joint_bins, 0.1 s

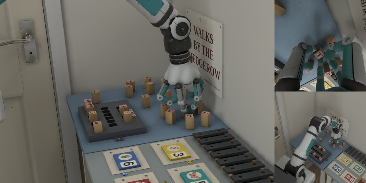R joints -2 49 85 -1 40 99, 696 22 33, 10 -1 -99, -10 -100 0, 19, tips 0 -24 147, 26 -9 108, 8 11 147, -8 12 148, -26 -8 108. Torso joints 670. Camera 107 -1126 559, 33 88 -34, 93 -37 -6

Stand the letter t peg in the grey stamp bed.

128 128 128 128 128 128 4 128 129 127 128 128 128 127 127 128 128 126 127 128 128 128 128
